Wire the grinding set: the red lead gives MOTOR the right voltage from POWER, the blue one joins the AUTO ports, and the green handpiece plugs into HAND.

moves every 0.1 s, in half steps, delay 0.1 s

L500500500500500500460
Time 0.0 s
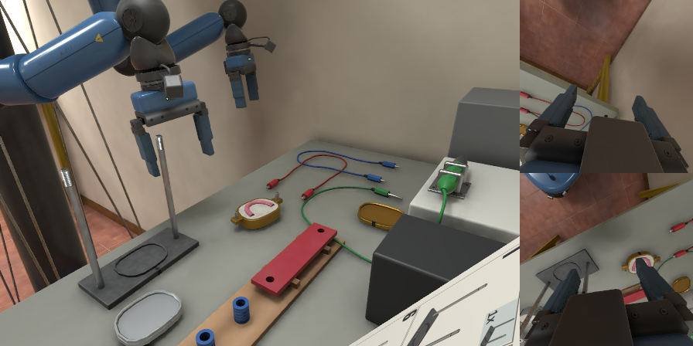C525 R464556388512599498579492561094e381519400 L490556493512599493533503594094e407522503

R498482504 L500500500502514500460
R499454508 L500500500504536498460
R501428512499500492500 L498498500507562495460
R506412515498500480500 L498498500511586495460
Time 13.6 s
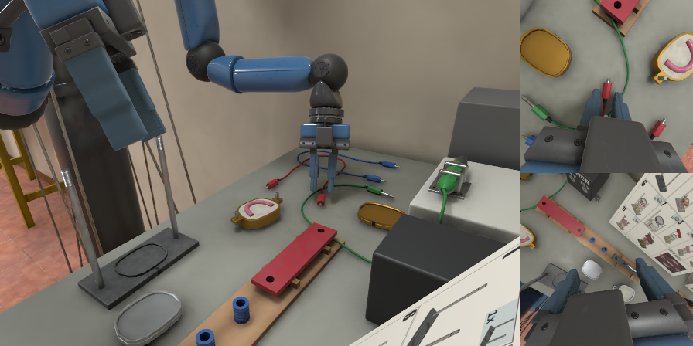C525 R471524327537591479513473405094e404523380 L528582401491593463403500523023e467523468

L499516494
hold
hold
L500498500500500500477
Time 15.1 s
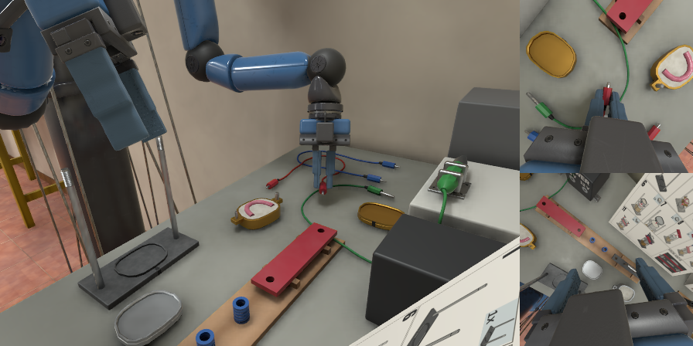C525 R472524327537591479513473405094e404523380 L529574399496592462401500510014e466523469

L512450468498464500500
L515472458498464500500
L518488451498464500500
L520496451498462500500
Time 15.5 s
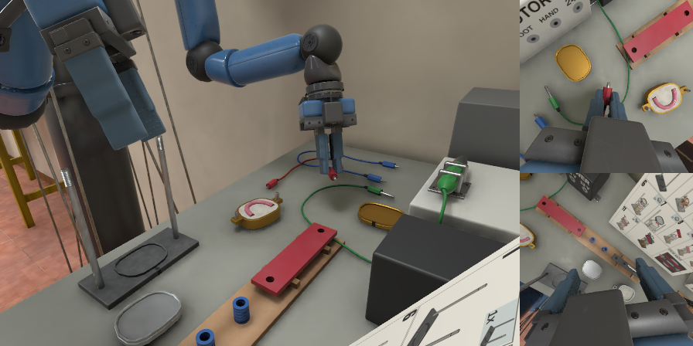C525 R471524327537591479513473405094e404523380 L532566391507592462402500482014e469523466

L518498451498462500500
L518498449498462498500
L518500449498462498500
L518500451498464498500
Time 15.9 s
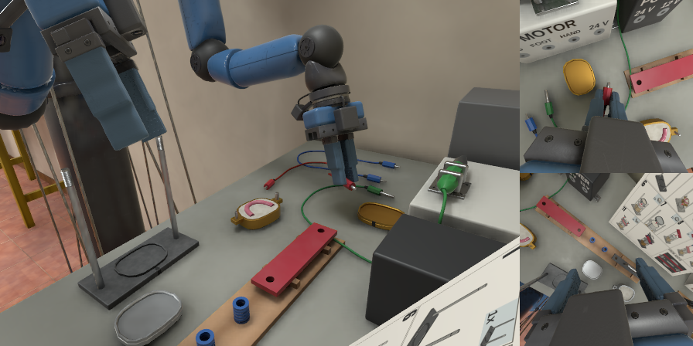C525 R471524327537591479513473405094e404523380 L536566379518592464411500454014e472521460

L523506453498464500500
L527512453498462500500
L529522456498464498500
L532530462498468498500
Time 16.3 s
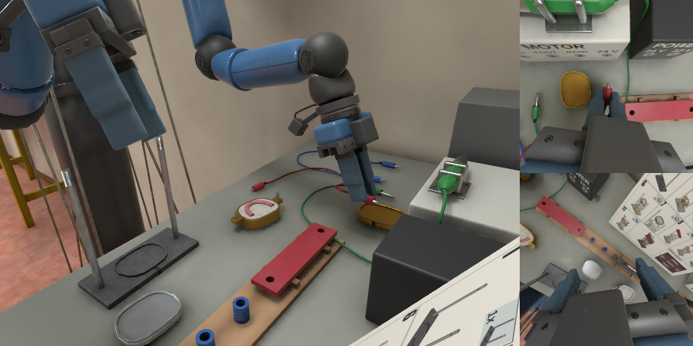C525 R472524327537591479513473405094e404523380 L542569369528591470427500432014e477519451

L531532472500474500500
L524528481500482500500
L511516491
L502502498500498500500
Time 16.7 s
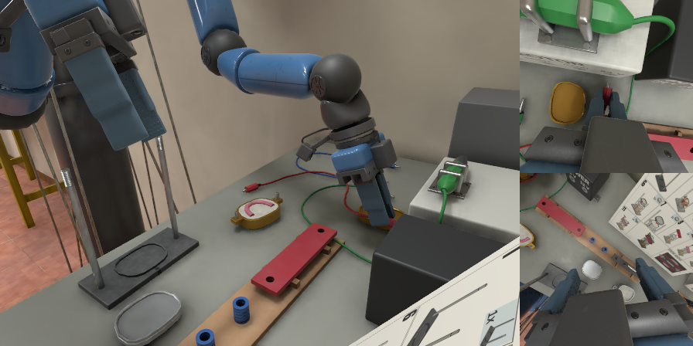C525 R472524327537591479513473405094e404523380 L547575364532591474437500422014e481516444

L500498502
hold
hold
hold
L503500496
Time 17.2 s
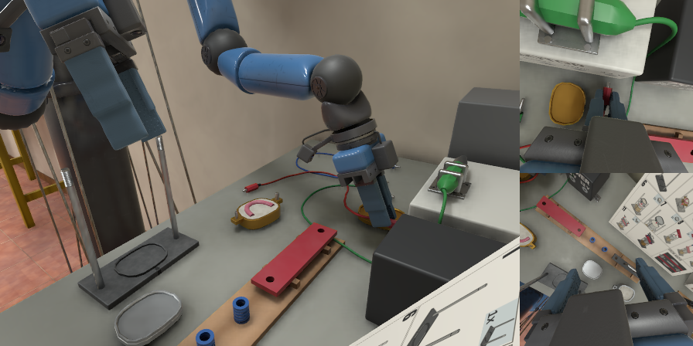C525 R471524327537591479513473405094e404523380 L547575364532591474438500422014e481516444

L509498491500498500500
L511498491
L511498491
L511498491
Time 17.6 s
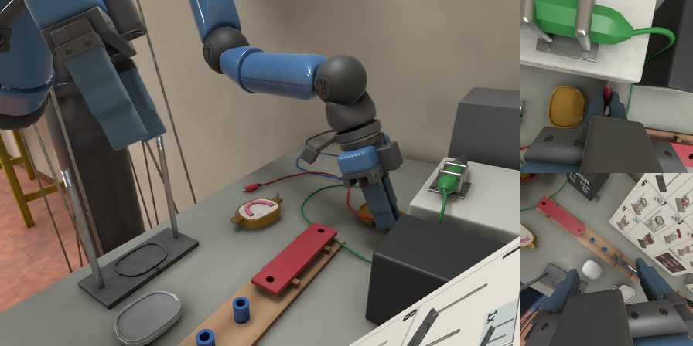C525 R471524327537591479513473405094e404523380 L549575362533591475438500421014e483515442

L513498490498500498500
L518496486
L524496483496500497500
L528496481495500495500
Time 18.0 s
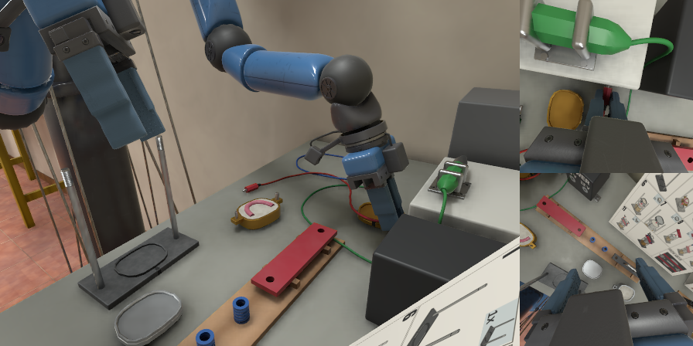C525 R471524328537590479513472405094e404523380 L550575361532591475438500421014e485513440

L530494478495500493500
L526494481
hold
hold
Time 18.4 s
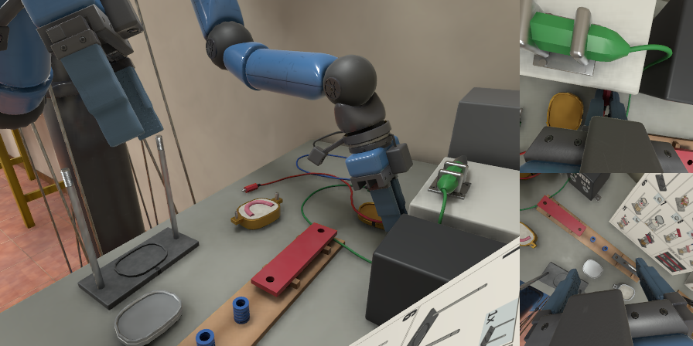C525 R470523328537590479513472405094e404523380 L551575361532591475438500422014e486513439

hold
L519496488495498495500
L509496493498498496500
L502498498498500498500
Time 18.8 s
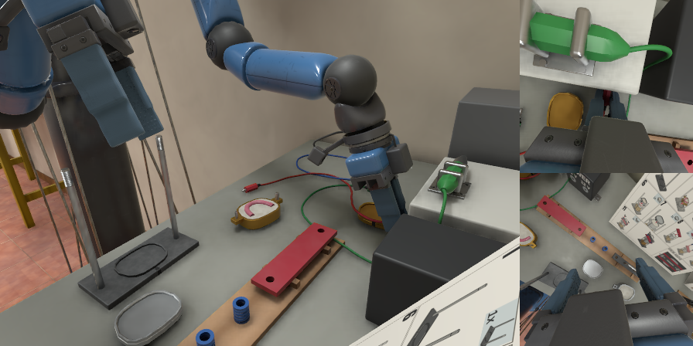C525 R471524328537590479513472405094e404523380 L551575361532591475438500421014e485513439

L496498502
L496498502500500500500
L496498502
hold
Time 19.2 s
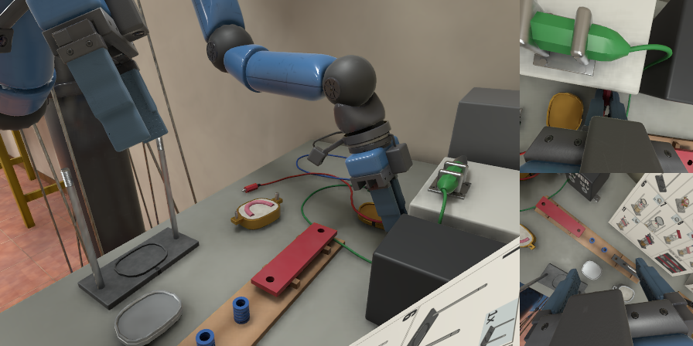C525 R472524327537591479513473405094e404523379 L551575361532591475438500421014e485514440

hold
L496498502500500500518
hold
hold
hold
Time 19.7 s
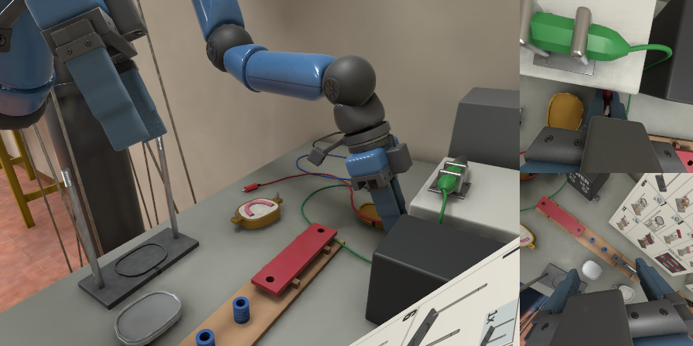C525 R472524327537591479513473405094e404523380 L551575361533591474438500421014e484514440

hold
L498500502
L497498504
L486478514
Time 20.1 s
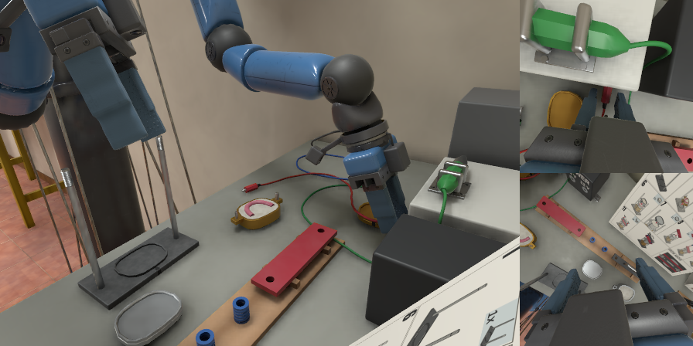C525 R471524327537591479513473405094e404523380 L550575361532591475438500421032e484514441

L471458524500504500500
L458452537500518500500
L451458548500530500500
L453472548500536500500
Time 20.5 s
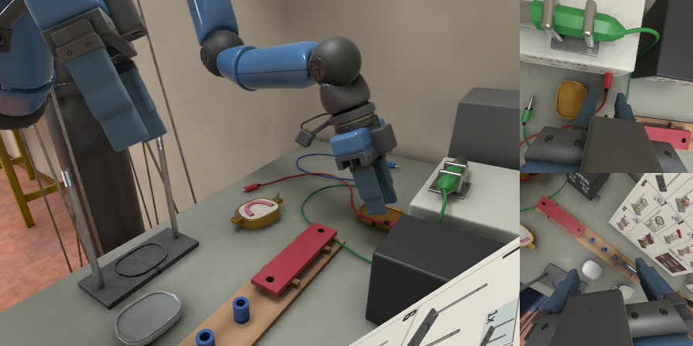C525 R472524327537591479513473405094e404523380 L543567368530591472431500427032e477519451

L463486543500538500500
L468496538500538500500
L470500536500538500500
L470500536500536500500
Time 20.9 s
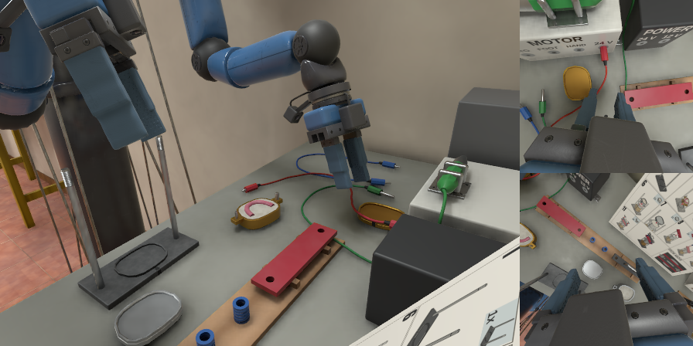C525 R471524327537591479513473405094e404523380 L535564377521591464413500450032e471522460

L470500536500536500500
L470500536500538500500
L470500538500538500500
L470500538500536500500
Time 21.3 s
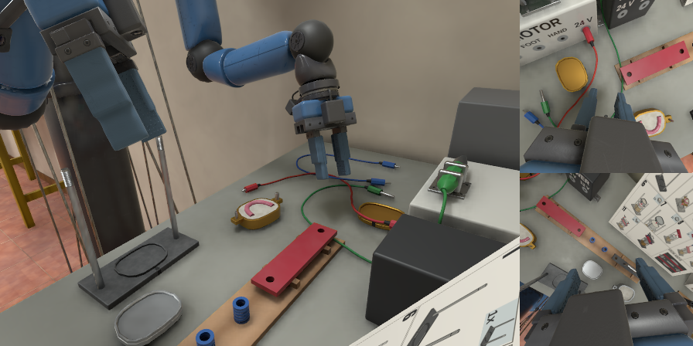C525 R471524327537591479513473405094e404523380 L528564385510591459403500477032e467523467

L468500538500536500500
L468500538500538500500
L470500536500538500500
L470500538500538502500
